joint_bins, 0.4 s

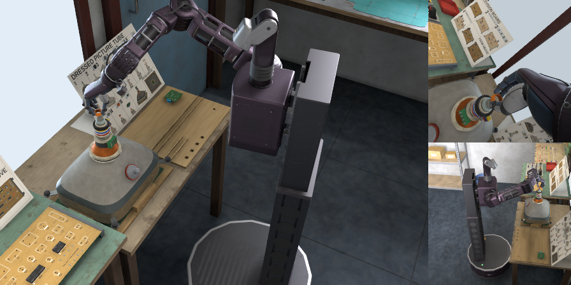R joints 117 8 -104 92 81 -63 70, 518 113 1062, 0 0 -100, 94 34 0, 16, tips 13 25 105, 18 53 105, 3 55 106, -11 48 102, -24 49 92. Torso joints 631. Base. Camera -118 1130 2067, 18 -69 -70, -96 -28 3

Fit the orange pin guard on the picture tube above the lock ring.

125 128 122 139 112 130 143 3 128 128 128 128 128 128 128 128 128 128 128 128 128 128 128 128 128 128 128
